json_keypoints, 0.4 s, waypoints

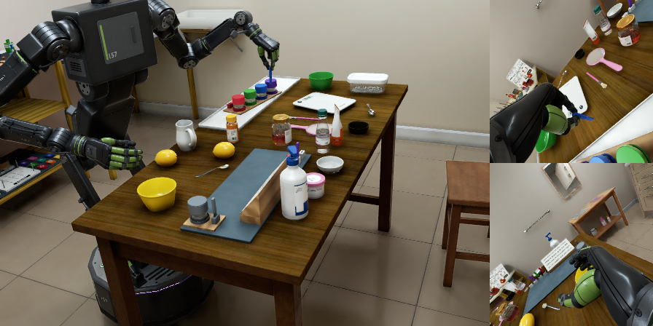R 379 -221 913, 41 88 -26, 91 -42 0, 66, tips 15 6 124, 21 87 125, 4 87 125, -12 87 122, -27 88 110. L 261 580 928, 3 14 -99, -99 -9 -4, 0, tips 16 -36 124, 19 -53 126, 6 -45 62, -10 -43 56, -22 -42 51. Base. Camera 1545 -991 1514, -61 65 -45, 75 65 -9
{"right": {"points": [330.5, -326.1, 943.7, 340.4, -202.8, 913.1, 418.5, -239.2, 912.8], "thumb": [14.8, 6.0, 124.4], "index": [21.1, 87.4, 124.9], "middle": [4.1, 87.1, 125.0], "ring": [-12.2, 87.5, 121.7], "little": [-27.1, 88.1, 109.5]}, "left": {"points": [257.0, 563.4, 1046.9, 250.7, 579.0, 927.7, 270.6, 580.8, 928.6], "thumb": [16.5, -36.1, 123.8], "index": [18.7, -53.4, 125.7], "middle": [6.1, -44.9, 62.2], "ring": [-9.9, -43.1, 55.6], "little": [-21.8, -41.6, 50.8]}, "base": [0.0, 0.0, 0.000]}

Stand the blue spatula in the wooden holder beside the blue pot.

{"right": {"points": [330.1, -326.1, 943.7, 340.0, -202.7, 913.0, 418.3, -239.3, 912.7], "thumb": [14.9, 6.6, 124.2], "middle": [4.2, 87.8, 124.9], "ring": [-12.2, 87.6, 121.7], "little": [-27.4, 89.1, 109.6]}, "left": {"points": [150.0, 600.4, 1038.6, 144.1, 616.2, 919.3, 164.1, 617.1, 920.2], "thumb": [20.5, -50.1, 118.8], "index": [19.4, -39.0, 119.7], "middle": [6.1, -44.9, 62.1], "ring": [-10.0, -43.3, 55.5], "little": [-21.5, -41.6, 50.7]}, "base": [-0.1, 0.0, 0.001]}
